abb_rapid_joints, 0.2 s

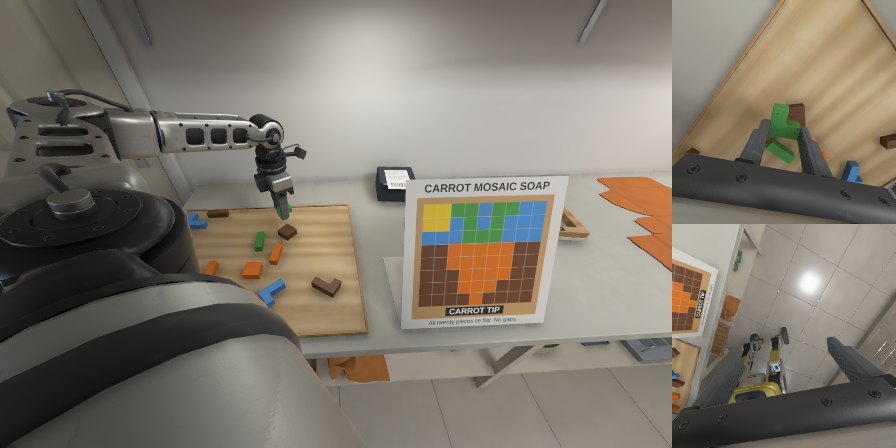R joints -17 136 40 104 -45 92 -142, 366 -256 393, 0 0 -100, 0 -100 0, 110. L joints 79 96 -94 95 -90 75 -10, 321 544 89, 1 0 -100, -16 -99 0, 38. Torso joints 476. Base. Head 49 42. Camera 95 63 495, 49 56 -67, 75 -66 0
T_ROB_R: MoveAbsJ [-17.1,135.7,40.0,103.7,-44.5,92.0,-142.2], vmax, fine, tool0;
T_ROB_R: g_MoveTo 110.0;
T_ROB_L: MoveAbsJ [79.4,95.6,-93.9,94.6,-89.9,74.9,-10.1], vmax, fine, tool0;
T_ROB_L: g_MoveTo 38.1;
Set_torso [475.7];
Set_base [0.0,0.0,0.0];
Set_head [48.7,42.1];

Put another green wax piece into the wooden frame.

T_ROB_R: MoveAbsJ [-17.2,135.6,39.9,103.6,-44.6,92.1,-142.4], vmax, fine, tool0;
T_ROB_L: MoveAbsJ [79.4,95.6,-93.9,95.0,-90.1,75.0,-9.7], vmax, fine, tool0;
T_ROB_L: g_MoveTo 0.0;
Set_base [45.4,-2.6,-6.7];
Set_head [48.6,42.1];
